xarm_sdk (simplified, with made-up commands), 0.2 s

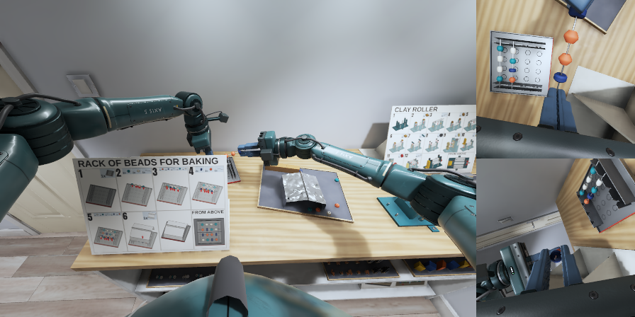R 592 -39 193, 33 90 -30, -14 -27 -95, 17. L 581 73 171, 2 -20 -98, -100 -9 0, 1. Base. Camera 114 -3 571, 76 -3 -65, -4 -100 0
right.set_servo_cartesian([592.3, -39.4, 192.5, -107.6, 1.9, -20.7])
right.set_gripper_position(132)
left.set_servo_cartesian([581.2, 72.8, 170.8, -179.8, -11.8, -85.0])
left.set_gripper_position(7)
base.move(0.0, 0.0, 0.0)

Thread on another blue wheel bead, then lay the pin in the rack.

right.set_servo_cartesian([592.2, -39.9, 192.8, -107.6, 1.8, -20.7])
right.set_gripper_position(110)
left.set_servo_cartesian([581.2, 72.8, 170.9, -179.8, -11.9, -85.2])
left.set_gripper_position(0)
base.move(0.0, -0.2, 0.0)
